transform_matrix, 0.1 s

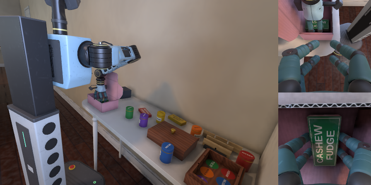R 359 28 785, 0 0 -100, 31 95 0, 49, tips 19 -32 131, 19 32 131, -19 32 131, -19 -32 131. L 371 187 927, -20 -61 -76, -95 31 0, 20, tips 19 18 131, 19 -18 131, -19 -18 131, -19 18 131. Base. Camera -398 -661 1217, 86 41 -32, 46 -88 10
right matrix: -0.951 0.311 0.000 0.359 0.311 0.950 0.002 0.028 0.001 0.002 -1.000 0.785; gripper: 0.049; thumb: 0.019 -0.032 0.131; index: 0.019 0.032 0.131; middle: -0.019 0.032 0.131; ring: -0.019 -0.032 0.131
left matrix: -0.239 -0.951 -0.196 0.371 -0.726 0.309 -0.614 0.187 0.644 -0.005 -0.765 0.927; gripper: 0.020; thumb: 0.019 0.018 0.131; index: 0.019 -0.018 0.131; middle: -0.019 -0.018 0.131; ring: -0.019 0.018 0.131
base: 0.000 0.000 0.000

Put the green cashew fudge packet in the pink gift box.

right matrix: -0.951 0.311 0.002 0.359 0.311 0.951 0.005 0.028 0.000 0.005 -1.000 0.780; gripper: 0.034; thumb: 0.019 -0.024 0.129; index: 0.019 0.018 0.128; middle: -0.019 0.018 0.128; ring: -0.019 -0.018 0.128
left matrix: -0.239 -0.951 -0.197 0.371 -0.726 0.310 -0.614 0.187 0.644 -0.004 -0.765 0.927
